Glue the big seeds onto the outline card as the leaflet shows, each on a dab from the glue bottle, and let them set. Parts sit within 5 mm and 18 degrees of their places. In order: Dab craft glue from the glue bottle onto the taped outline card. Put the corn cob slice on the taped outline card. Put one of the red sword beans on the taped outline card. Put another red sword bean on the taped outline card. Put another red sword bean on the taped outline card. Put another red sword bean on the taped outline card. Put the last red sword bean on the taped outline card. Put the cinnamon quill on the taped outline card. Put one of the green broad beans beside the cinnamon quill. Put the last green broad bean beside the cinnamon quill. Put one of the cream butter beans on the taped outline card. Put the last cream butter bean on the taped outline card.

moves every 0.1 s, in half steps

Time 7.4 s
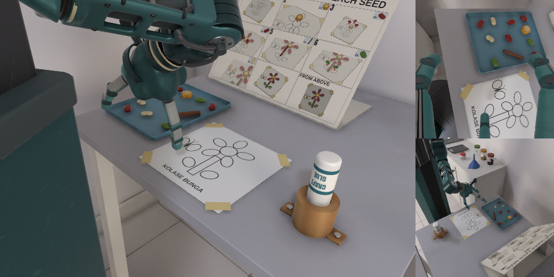C531 R477568389487580558599508512148t500416653i573542653m427542653e451496326

hold
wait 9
B498500506
B492500521
B485499539
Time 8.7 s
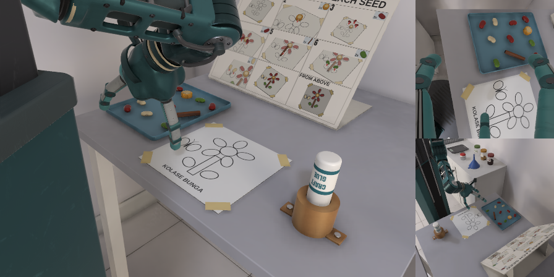C531 R475568388485581557599508514148t500416653i573542653m427542653e450496324

B480499550
B480499550
B485499539
R500500502 B492500521
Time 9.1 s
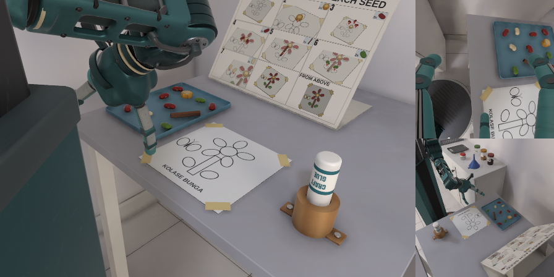C531 R463567381478580555596507528148t500416653i573542653m427542653e448496315

hold
hold
R502502504
R500500498
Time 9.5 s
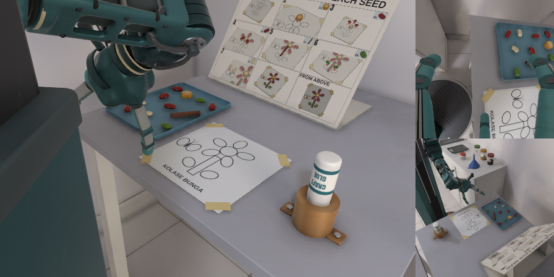C531 R463568382477581555595508529148t500416653i573542653m427542653e448496315

hold
hold
hold
hold
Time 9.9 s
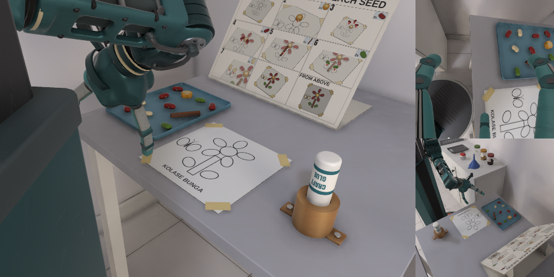C531 R463567381477580555595508529148t500416653i573542653m427542653e448496315

R514482503501496484500t500504500i496498500m504498500
R526464502501490470500t500510500i492495500m508495500
R532458501501488462500t500512500i490494500m510494500
R534460501501488462500t500510500i491495500m509495500
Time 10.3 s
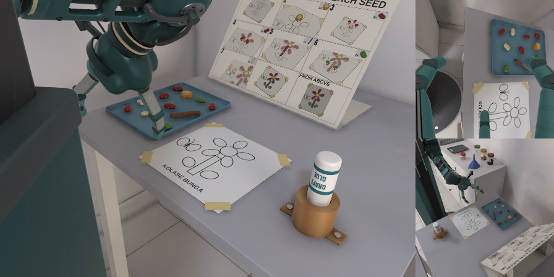C531 R468562382489583555594491534132t500425653i565537653m435537653e445496311

R536462503499488464500t500506500i491495500m509495500
R536464503497486464500t500505500i491495500m509495500
R538466501495486463500t500505500i491495500m509495500
R538468499495484463500t500506500i491495500m509495500
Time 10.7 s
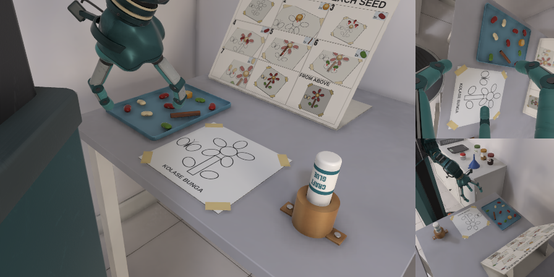C531 R476554382506585553584467543110t500434653i554531653m446531653e445495308

R540472498495484465500t500507500i490495500m510495500
R542474498493484465500t500508500i490494500m510494500
R545478496491482467500t500508500i490494500m510494500
R547484494489480467500t500508500i490494500m510494500
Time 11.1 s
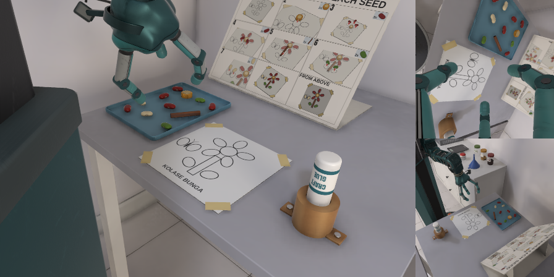C531 R484549381519584551569452554089t500442653i544525653m456525653e447495308

R549490492487480469500t500508500i490494500m510494500
R551494490485478471500t500509500i491495500m509495500
R552498484482478472500t500511500i495497500m505497500
R552500482482478474500t500512500i496498500m504498500
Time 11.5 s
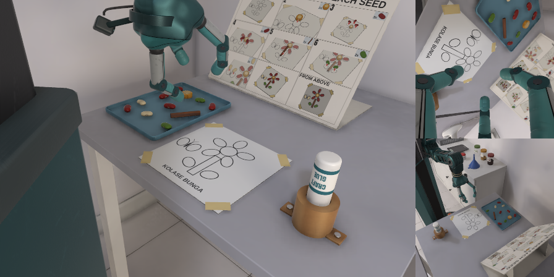C531 R497547379531583546545445570062t500455653i532518653m468518653e449496311

R552500480482478474500t500505499i498499499m502499499
R552500478480476474500t500507498i489493496m511493496
R550500474478476476500t500503500i499500500m501500500
R551500472478478476500t500504499i496498499m504498499
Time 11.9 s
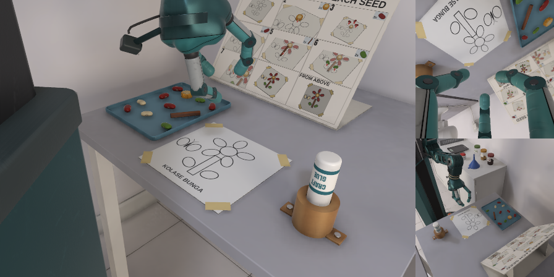C531 R508547374538583541521450584046t500464652i525514651m475514651e450497313

R549500470478478476500t500513497i488493496m512493496
R549500466476478478500t500501501i503502501m497502501
R549502462474478480500i507504502m493504502
R548502460474476482500
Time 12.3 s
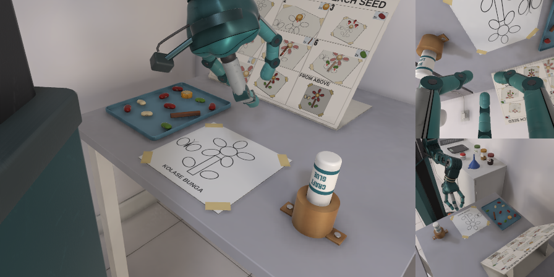C531 R517547368544583534502461592039t500469652i523513651m477513651e450497314

R548504456475474486500t500498500
R546506452475474488500
R547508448475472490500
R547510446477470492500
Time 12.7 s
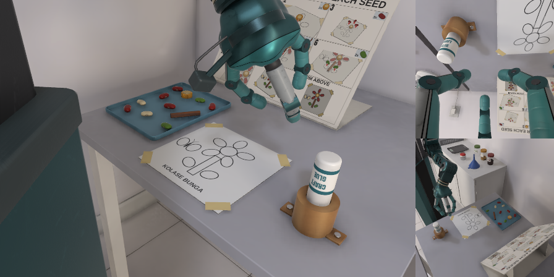C531 R529548357546584527477482596052t500465652i529517652m471517652e448497315

R547512442476470496500
R545514442478470498500
R541512445482472500500
R532512453484476501500
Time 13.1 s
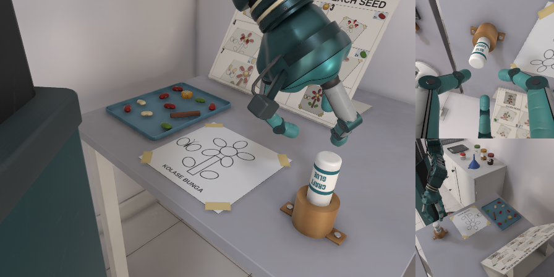C531 R539551345541588524456496590052t500465652i529517652m471517652e447497319

R519506472490486501500
hold
R502500500500500498500
R500500502
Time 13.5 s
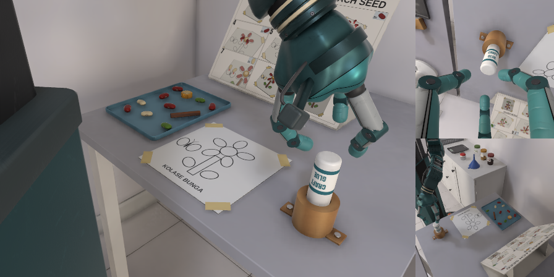C531 R541552341539589523450500587052t500465652i529517652m471517652e448497320

hold
hold
hold
R504522502
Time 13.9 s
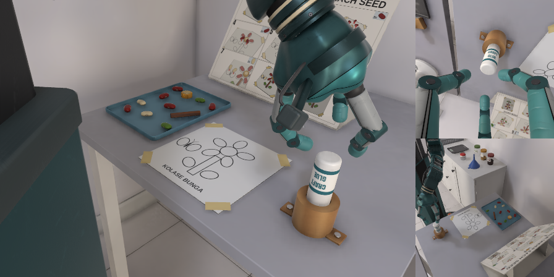C531 R541552341540589523450500587052t500465652i529517652m471517652e448497320

R506544503
R504554502
R502552500
R500542500
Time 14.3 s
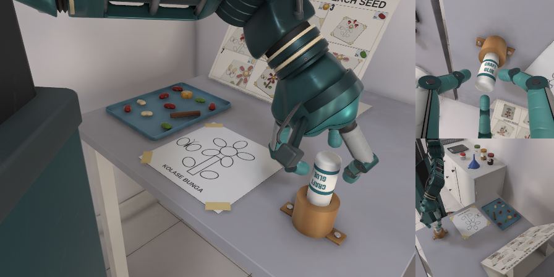C531 R542563341539589523450500587052t500465652i529517652m471517652e450497321

R498530500500502500500
R498516500
hold
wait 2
Rt500505500i496498500m504498500
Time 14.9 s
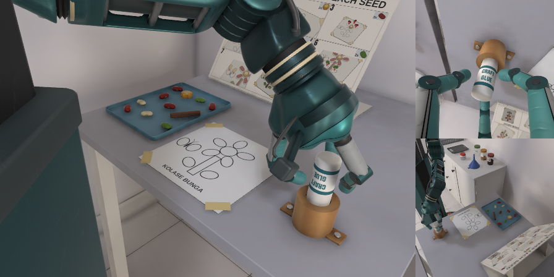C531 R542566341540589522451500587052t500465652i529517652m471517652e451497321

hold
Rt500505500i496498500m504498500
Rt500505500i496498500m504498500
Rt500504500i496498500m504498500
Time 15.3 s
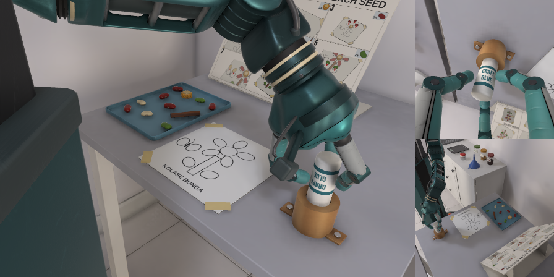C531 R542566341540589522451500587041t500472652i525514652m475514652e451497321

Rt500505500i496498500m504498500
Rt500504500i496498500m504498500
Rt500504500i496498500m504498500
Rt500501500i499499500m501499500
Rt500504498i495497497m505497497
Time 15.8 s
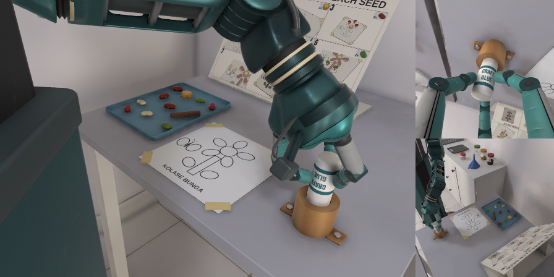C531 R542566341540589522451500587033t500476653i522513653m478513653e451497321

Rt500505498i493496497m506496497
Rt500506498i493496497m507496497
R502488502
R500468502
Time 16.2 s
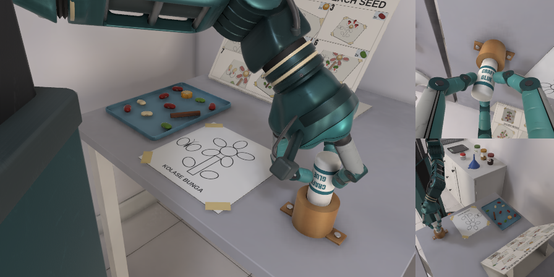C531 R542566341540589522451500587031t500477652i521512652m479512652e451497321

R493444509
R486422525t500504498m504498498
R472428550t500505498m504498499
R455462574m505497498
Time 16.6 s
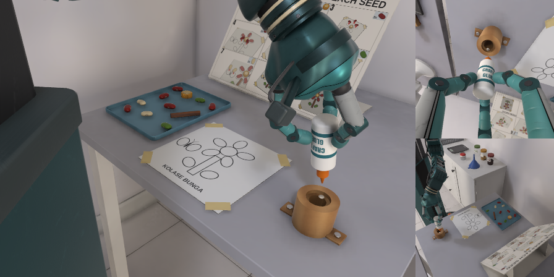C531 R538552347540589522451500587029t500477652i520512652m480511652e448497319

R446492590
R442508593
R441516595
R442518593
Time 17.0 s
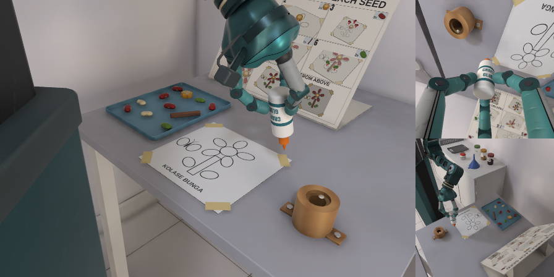C531 R526552366540589522451501587029t500477652i520512652m480511652e453497318

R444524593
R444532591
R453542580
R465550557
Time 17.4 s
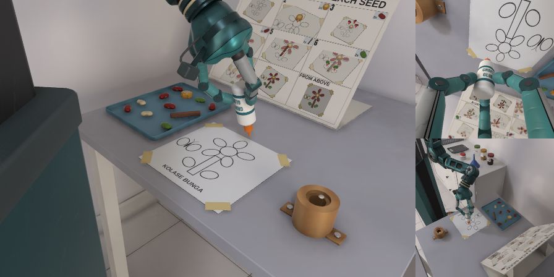C531 R515558384540589522451501587029t500477652i520512652m480511652e459498326

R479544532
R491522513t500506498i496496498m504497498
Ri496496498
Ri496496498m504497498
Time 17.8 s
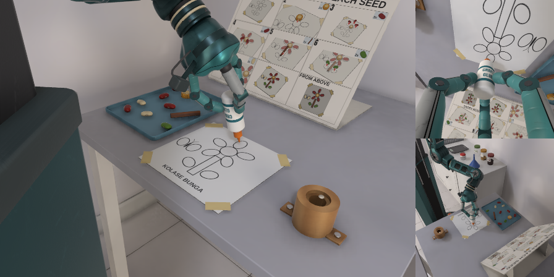C531 R512564389540589522451500587029t500477652i520512652m480511652e460497330

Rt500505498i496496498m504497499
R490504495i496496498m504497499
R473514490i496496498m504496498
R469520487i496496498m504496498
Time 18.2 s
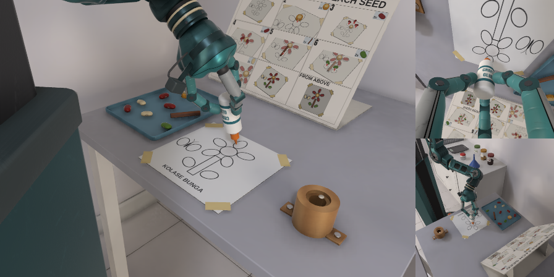C531 R510565388540589522451500587029t500477652i520512652m480511652e460498329

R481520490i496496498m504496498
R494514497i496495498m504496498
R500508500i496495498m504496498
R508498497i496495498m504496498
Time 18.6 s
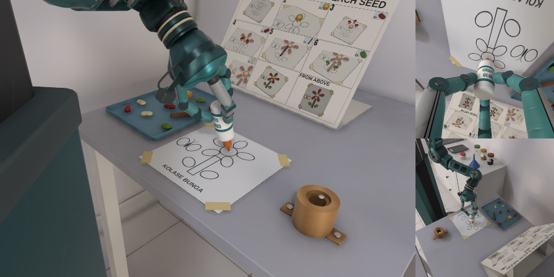C531 R507568387540589522451500587029t500477652i520512652m480511652e459498328

R523486490i496495498m504496498
R533484485i496495498m504496498
R540494479i496495498m504496498
R532506483i496495498m503496498
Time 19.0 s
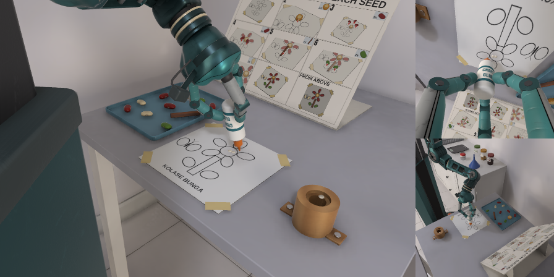C531 R513566384539589522451500587029t500477652i520512652m480511652e459498327

R515512491i496495498m503496498
R504512498i496495498m503496498
Ri496495499m503496499
R497496512i496495499m503496499
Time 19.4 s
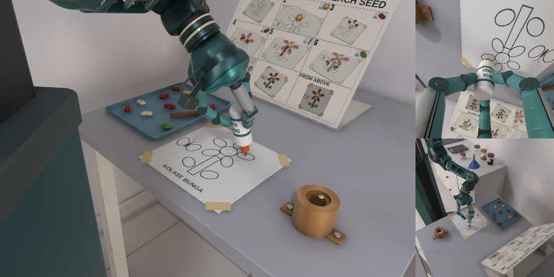C531 R516568383540589522451500587029t500477652i520512652m480511652e460498327

R494486528i496495499m504496499
R494486544t500506498i496495498m504496499
R493494552i496495497m504496498
R492506541i496495497m504496498
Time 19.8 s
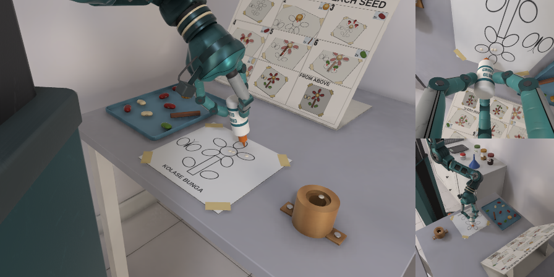C531 R515566389540589522451500587029t500477652i520512653m480511652e461497333

R496514522t500505498i496495498m504496498
R498512504i496495498m503496498
R500506498i496495498m503496498
R490496499i496495498m503496498
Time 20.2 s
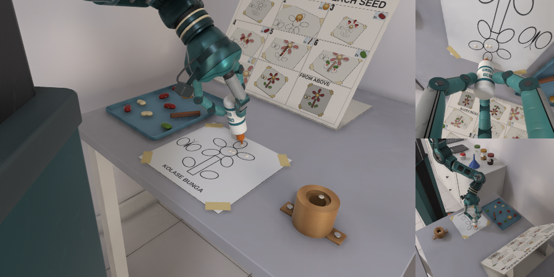C531 R514568393540589522451500587029t500477652i520512652m480511652e462497336

R474486504i496495498m503496499
R457484508i496495498m503496499
R449488508i496495498m503496499
R459494504i496495498m503496498
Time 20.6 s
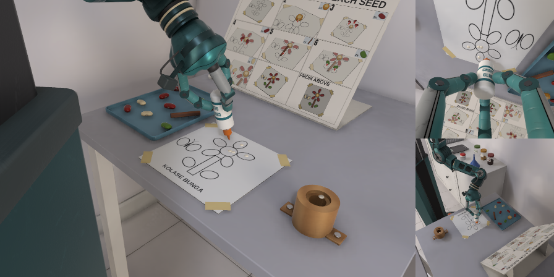C531 R506566394540589522451500587029t500477652i520512652m480512652e461497335

R480496502i496495498m503496498
Ri496495498m503496498
Ri496495498m503496499
Ri496495498m503496499
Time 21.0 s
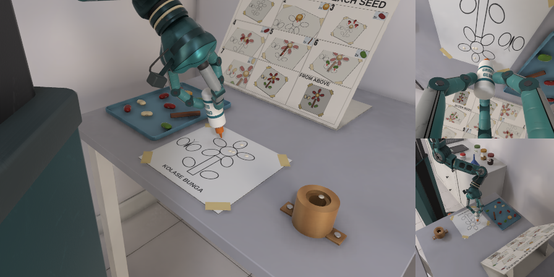C531 R503565395540589522451500587029t500477652i520512652m480511652e460497334

R500500500i496495498m503496499
R503500494t500506498i496495498m503496498
R515504469i496495498m503496498
R527508448t500505498i496495498m503496498
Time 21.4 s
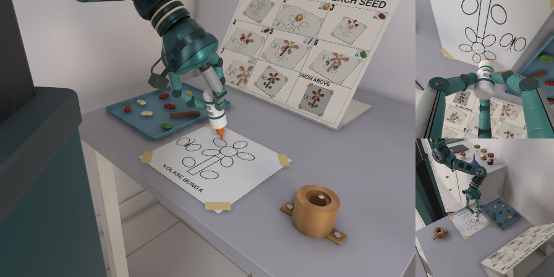C531 R505566392540589522451500587029t500478652i520512652m480511652e460497332

R520514458i496495498m503496498
R508516483i496495498m503496499
R500512498i497495498m503496499
R497504506i497495498m503496499
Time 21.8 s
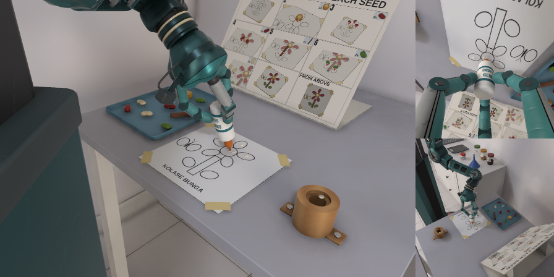C531 R507568387539589523451500587029t500478652i520512652m480511652e459498328

R492492517i497495498m503496498
R487482529i496495498m503496498
R483486537i496495498m503496498
R481500536i496495498m503496498
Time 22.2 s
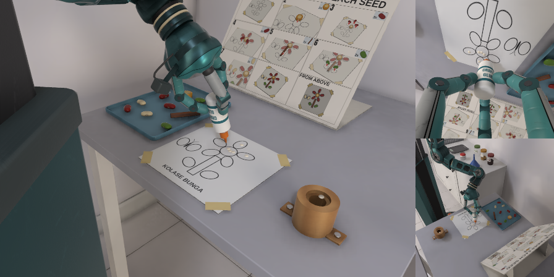C531 R505566392540589522451500587029t500478652i520512652m480511652e460497332

R486512525i496495498m503496499
R495514510i496495498m503496499
R498510500i496495498m503496499
R499502494i496495498m503496498
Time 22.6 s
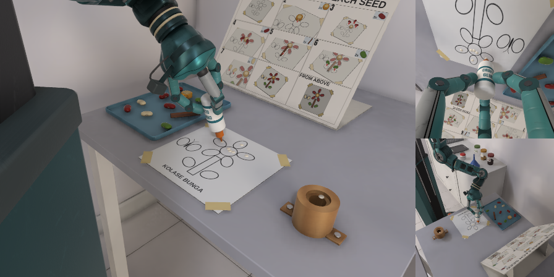C531 R503568395540589522451500587029t500478652i520512652m480511652e460497336

R492490481i496495498m503496498
R485482469t500505498i496495498m503496498
R480488458i496495498m503496498
R478500454i496495498m503496499
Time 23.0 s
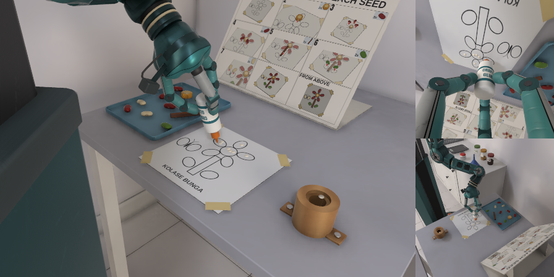C531 R500566389540589522451500587029t500478652i520512652m480511652e459498329

R485512471i496495498m503496499
R495516490i496495498m503496499
Ri496495498m503496498
R504502500i496495498m503496498
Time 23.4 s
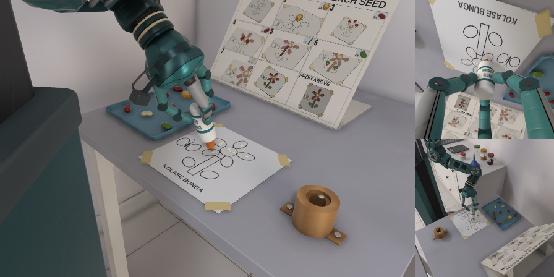C531 R498568385540589523451500587029t500478652i520512652m480511652e458498325

R513492487i496495498m503496498
R524484474i496495498m503496498
R533484465i496495498m503496498
R535488465i496495498m503496499
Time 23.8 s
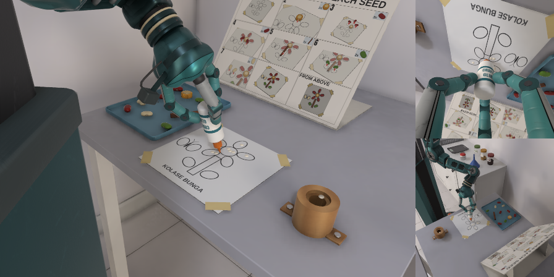C531 R502566382539589522451500587029t500478652i520512652m480511652e458498321

R524494476i496495498m503496499
Ri496495498m503496499
Ri496495498m503496498
Ri496495498m503496498
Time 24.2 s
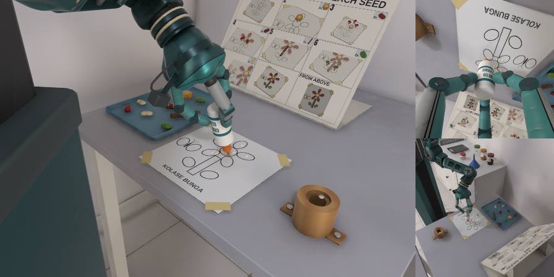C531 R506565378539589522451500587029t500478652i520512652m480511652e457498319

R496500504i496495498m503496498
R485502515i496495498m503496498
R469504527i496495498m503496498
R463506535i496495498m502496499
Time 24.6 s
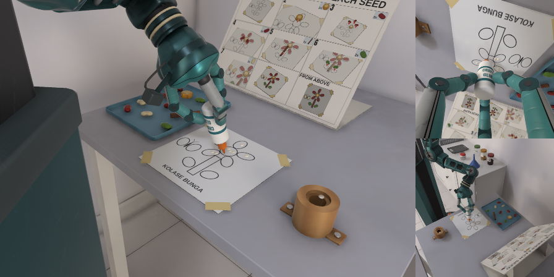C531 R503566381540589522451500587029t500478652i520512652m480511652e458498321

R465506533i496495498m502496499
R478512520i496495498m502496499
R493516507i496495498m503496498
R500512500i496495498m503496498
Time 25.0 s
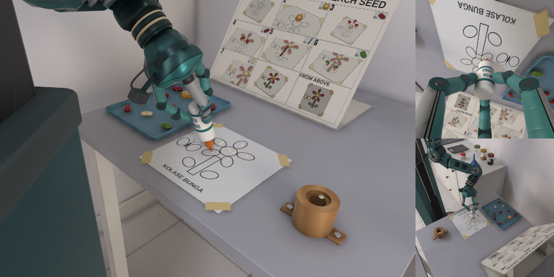C531 R498568386540589522451500587029t500478652i520512652m480512652e458498325

R502502498i496495498m503496498
R513492487i496495498m502496499
R528482474i496495498m502496499
R535488465i496495498m502496499
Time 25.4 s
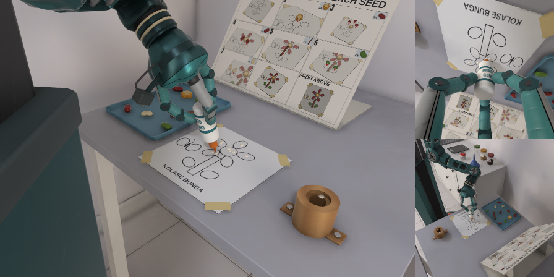C531 R501567383539589522451500587029t500478652i520512652m480512652e458498323

R535500465i496495498m503496499
R522510476i496495498m503496499
R507514493i496495498m503496498
R500510500i496495498m503496498
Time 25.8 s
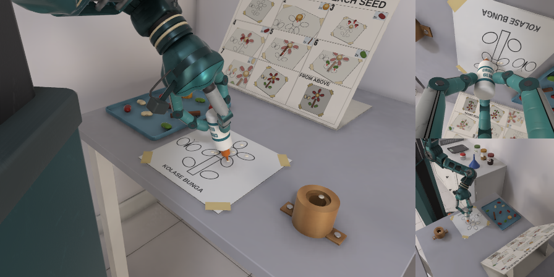C531 R506568378539589522451500587029t500478652i520512652m480512652e457498320

R496502502i496495498m503496498
R482490494i496495498m502496499
R465482489i496495498m502496499
R451488486i496495498m502496499
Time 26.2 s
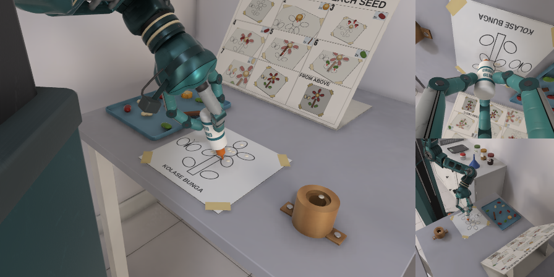C531 R502567377540589522451500587029t500478652i520512652m480512652e457497317

R451500486i496495498m503496499
R469512489i496495498m503496499
R488516497i496495498m503496499
Ri496495498m503496498
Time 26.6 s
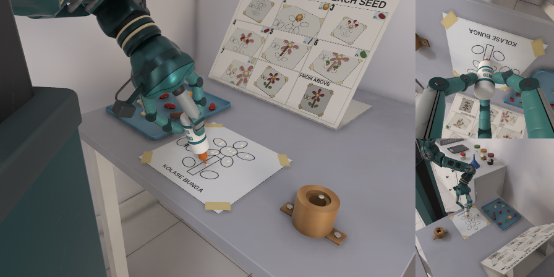C531 R495568375540589522451500587029t500478652i520512652m480512652e457497315

R502502498i496495498m503496498
R505492486i496495498m503496498
R508484475i496495498m503496499
R511488467i496495498m502496499
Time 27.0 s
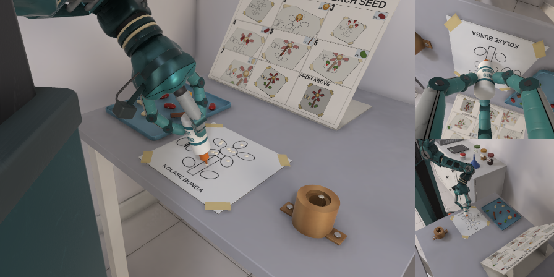C531 R496567372540589522451500587029t500478652i520512652m480511652e457497312

R511500467i496495498m503496499
R506510476i496495498m503495498
R501514490i496495498m503495498
R500510500i496495498m503495498
